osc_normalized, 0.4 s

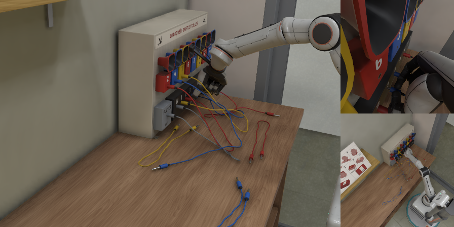R 785 -336 78, 41 10 -91, 10 -99 -6, 0, tips 26 52 155, 27 79 158, 9 64 89, -14 61 79, -31 59 72. Base. Camera 173 1243 684, 39 -84 -37, -90 -43 4

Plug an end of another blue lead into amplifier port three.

[0.000, 0.000, 0.000, 0.000, 0.000, 0.000, 1.00, 0.000, 0.010, -0.006, 0.003, -0.009, -0.006, 0.000, 0.000, 0.000, 0.000, 0.000, 0.000, 0.000, 0.000, 0.000, 0.000, 0.000, 0.000]
